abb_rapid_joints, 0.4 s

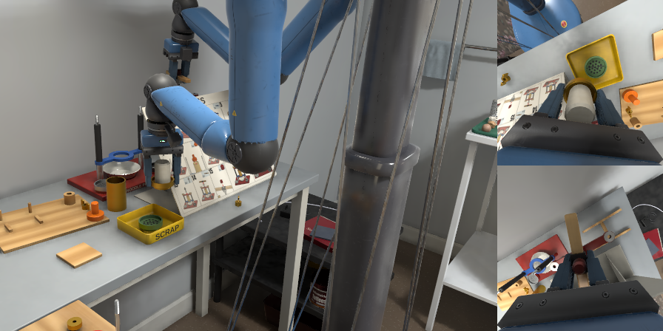R joints -11 30 92 -7 -112 -153, 618 -137 283, 20 -7 -98, -33 -94 0, 27. L joints -10 -11 116 0 -105 -24, 356 167 116, 0 0 -100, 56 83 0, 58. Torso joints 792. Base. Camera -467 909 595, 56 -74 -37, -78 -62 6
T_ROB_R: MoveAbsJ [-10.8,30.5,92.1,-6.5,-112.0,-152.9], vmax, fine, tool0;
T_ROB_R: g_MoveTo 27.4;
T_ROB_L: MoveAbsJ [-9.8,-11.4,116.4,0.3,-105.1,-24.1], vmax, fine, tool0;
T_ROB_L: g_MoveTo 57.5;
Set_torso [791.7];
Set_base [0.0,0.0,0.0];

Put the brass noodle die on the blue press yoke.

T_ROB_R: MoveAbsJ [-10.8,30.4,92.4,-6.5,-112.2,-153.0], vmax, fine, tool0;
T_ROB_R: g_MoveTo 0.0;
T_ROB_L: MoveAbsJ [-2.9,3.4,104.1,-0.3,-107.3,-32.9], vmax, fine, tool0;
T_ROB_L: g_MoveTo 47.5;
Set_base [-0.1,-0.1,0.0];
